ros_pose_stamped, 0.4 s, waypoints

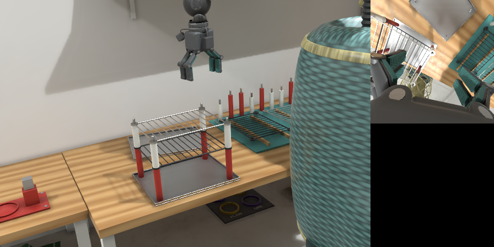R 634 -47 308, 0 0 -100, 0 -100 0, 112. Base. Camera -364 809 651, 74 -57 -36, -63 -77 -8
pose: {position: {x: 0.6340, y: -0.0474, z: 0.3081}, orientation: {x: -1.000, y: 0.000, z: 0.000, w: 0.002}}
gripper: {position: 0.1119}
base: {forward: 0.0000, left: 0.0000, turn_left: 0.000}

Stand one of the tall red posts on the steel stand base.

pose: {position: {x: 0.6348, y: -0.0458, z: 0.3079}, orientation: {x: -1.000, y: 0.000, z: 0.000, w: 0.000}}
base: {forward: 0.0000, left: 0.0000, turn_left: -0.073}
